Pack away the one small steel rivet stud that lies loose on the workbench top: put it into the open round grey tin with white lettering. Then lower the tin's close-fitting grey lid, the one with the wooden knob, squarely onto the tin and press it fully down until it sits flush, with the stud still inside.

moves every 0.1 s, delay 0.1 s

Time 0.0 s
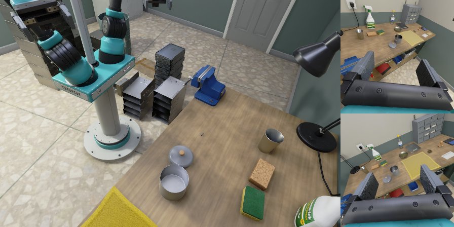C547 R431553367564520426424510436094 L495565473523521405403497476094

hold
R506505501
R516513502501499501494
R527521502501498503500
R535529503501498503495
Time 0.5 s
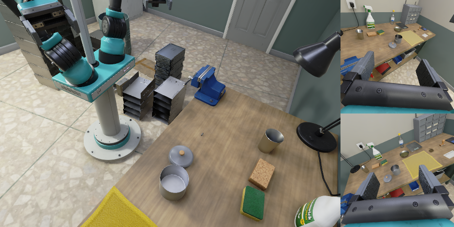C547 R435557368565521427424509435088 L495565473523521405403497476094

R541533504501497503500
R543534505502497503496
R542535505502497504500
R543535505502497504496
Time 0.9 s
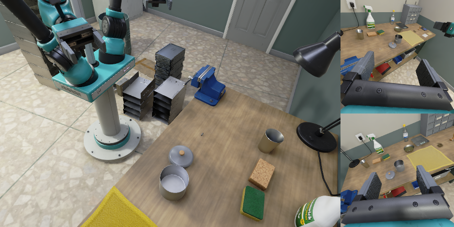C547 R453571369567526430427507432079 L495565473523521405403497476094

R542534505502497503500
R541534505501497503496
R542535504501497503500
R542534504502497503496
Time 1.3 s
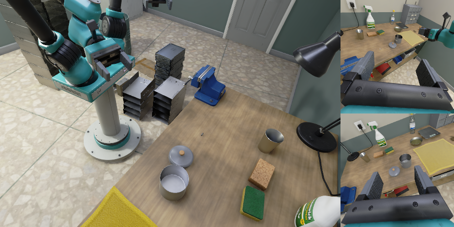C547 R474588371569532435430505429071 L495565473523521405403497476094

R542534505502497504500
R542535505501497504496
R542535504501497503500
R541534505502497503495
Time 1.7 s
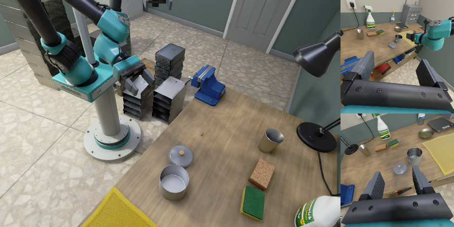C547 R491601372570537438433503426063 L495565473523521405403497476094

R542534505502498503500
R542534505502497503496
R542535505501497504500
R541534504501497504496
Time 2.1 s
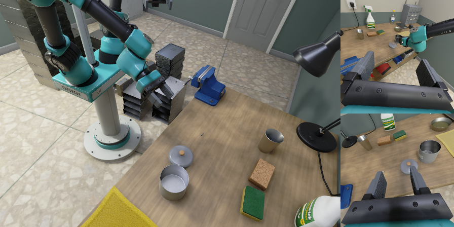C547 R509616373570542442436503423054 L495565473523521405403497476094

R542535504502497503500
R541534504502497503496
R542534505502497503500
R542534505502497503496
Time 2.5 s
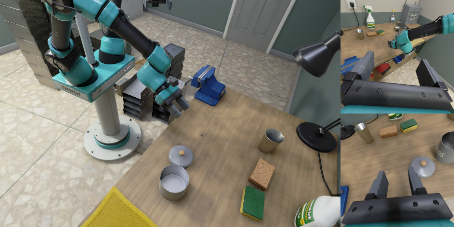C547 R528632375570547447439501421046 L495565473523521405403497476094

R541533505501497503500
R539532504501497503500
R534528504501497503500
R525521502501498502500
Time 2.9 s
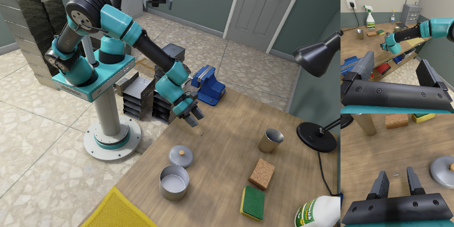C547 R545646376570551451442500418042 L495565473523521405403497476094

R515512501501499501500
R506505500501499500497
R501500500500500500497
hold
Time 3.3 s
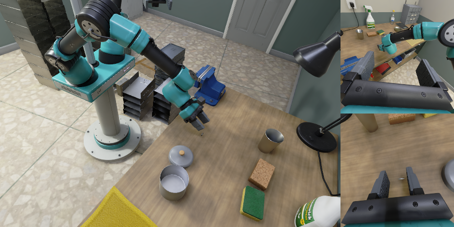C547 R551651377570553452444500417039 L495565473523521405403497476094

hold
hold
R502507498
R504514496
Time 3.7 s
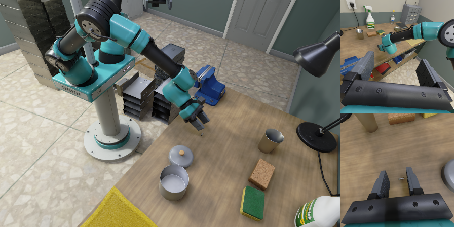C547 R551652376570553452443500418039 L495565473523521405403497476094

R505518495
R505518495
R504517496
R503513497500499500500
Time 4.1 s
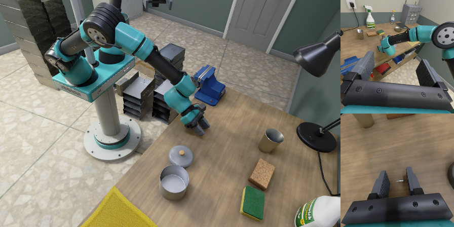C547 R553659374570553452443500418039 L495565473523521405403497476094

R501507498
hold
hold
R500502499500500500461
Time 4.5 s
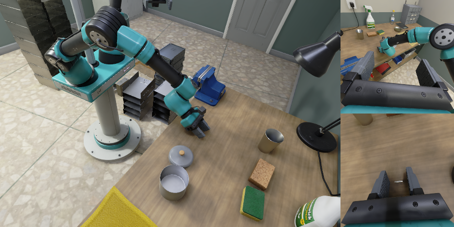C547 R554661374571553453444500417039 L495565473523521405403497476094

hold
hold
hold
hold
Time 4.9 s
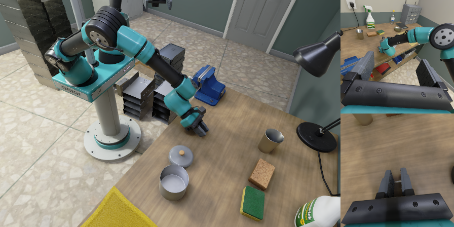C547 R554661374571553453444500417018 L495565473523521405403497476094

hold
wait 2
R498491494501502501500
R495480488502503503500
R491470482503504504500
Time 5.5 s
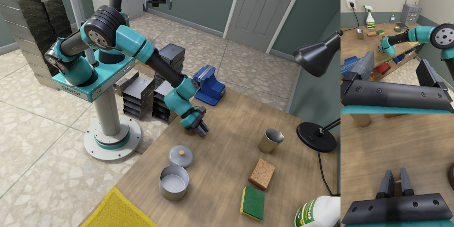C547 R553658372569554452442500418017 L495565473523521405403497476094

R489467478504505504500
R488467474505506504500
R487472471506506505500
R484475469507507506500
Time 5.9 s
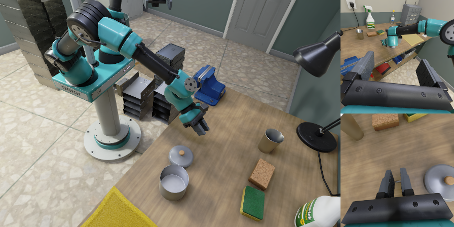C547 R548645362561561450436501423017 L495565473523521405403497476094

R481479465509509507500
R479484460511511508500
R479490459511512509500
R479495461511512509500
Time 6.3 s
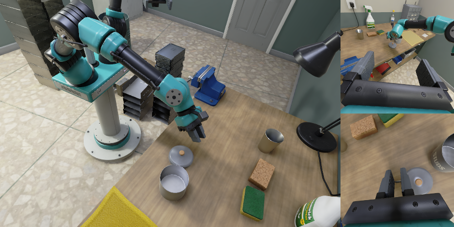C547 R539636346546574452425504434017 L495565473523521405403497476094

R478498462511512508500
R478499462511512508500
R479500462511512508500
R479500462511512508500
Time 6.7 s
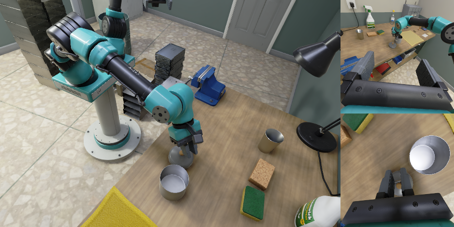C547 R528635328526588461413504451017 L495565473523521405403497476094

R479499463511512508500
R481501466510511508500
R486505475507508506500
R490507483505506504500
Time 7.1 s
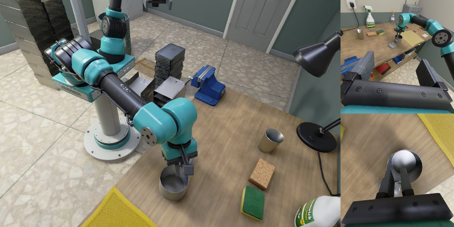C547 R519636314511595472406501466017 L495565473523521405403497476094

R495505492
R498502497
hold
hold
R501512500
